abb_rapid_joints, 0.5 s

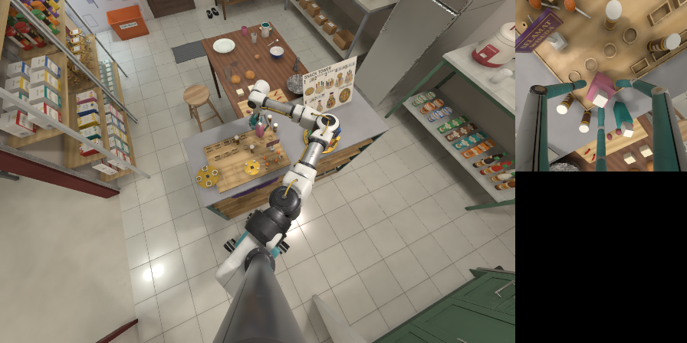R joints 76 84 -78 99 88 -87 16, 465 -590 103, 0 1 -100, 100 -2 0, 67, tips 0 -40 199, 35 20 199, -34 20 200. Torso joints 402. Base. Head -50 68. Camera 25 -56 1041, 24 -28 -93, -76 -65 0
MoveAbsJ [75.7,84.2,-78.2,99.4,87.9,-86.9,16.1], vmax, fine, tool0;
g_MoveTo 66.6;
Set_thumb [0.0,-39.7,199.3];
Set_index [34.6,20.0,199.5];
Set_middle [-34.2,19.8,199.7];
Set_torso [401.6];
Set_base [0.0,0.0,0.0];
Set_head [-49.6,67.9];

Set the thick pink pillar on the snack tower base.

MoveAbsJ [73.6,84.0,-79.2,99.2,87.0,-83.7,16.2], vmax, fine, tool0;
g_MoveTo 65.8;
Set_thumb [0.0,-39.1,199.3];
Set_index [33.7,19.5,199.5];
Set_middle [-32.8,18.9,199.7];
Set_base [0.0,0.1,0.0];
Set_head [-49.5,67.9];
